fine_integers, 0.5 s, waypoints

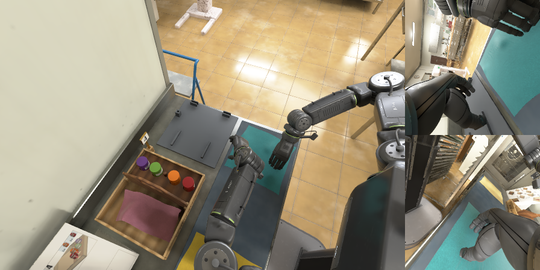R 319 -230 33, 1 1 -100, -1 100 1, 42, tips 12 12 105, 18 67 105, 3 67 105, -11 67 102, -23 69 92. L 504 -143 111, 50 2 -87, -9 100 -3, 50, tips 13 -8 104, 18 -70 105, 3 -71 105, -11 -71 102, -23 -73 92. Base. Camera 391 239 857, 29 -44 -85, -86 -51 -3
31851,-22988,3273,-171,31332,147,4168,1211,1242,10475,1755,6657,10537,303,6683,10544,-1056,6683,10203,-2344,6882,9217,50372,-14254,11082,-1293,26172,-17,4974,1255,-809,10428,1793,-7030,10496,339,-7056,10485,-1054,-7073,10191,-2273,-7297,9199,0,0,0

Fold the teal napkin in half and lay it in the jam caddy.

31884,-22626,2925,-166,31327,156,4211,1224,1206,10476,1751,6669,10534,306,6695,10540,-1053,6703,10203,-2337,6904,9213,50349,-14257,11088,-1292,26171,-19,5017,1261,-784,10426,1789,-7050,10496,344,-7002,10491,-1050,-7093,10192,-2261,-7295,9199,6,-11,-1
